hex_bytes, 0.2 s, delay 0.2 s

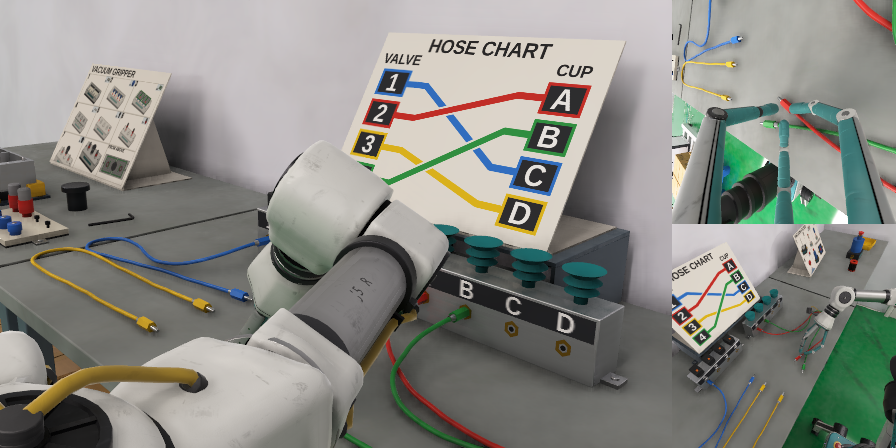R -79 361 717, -25 75 61, 29 66 -69, 18, tips 0 -15 199, 13 8 199, -14 8 199. Base. Camera 1230, 0 29 96, 100 -1 0

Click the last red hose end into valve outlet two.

81783F84E800800800E4E800800800800800800800800800800800800
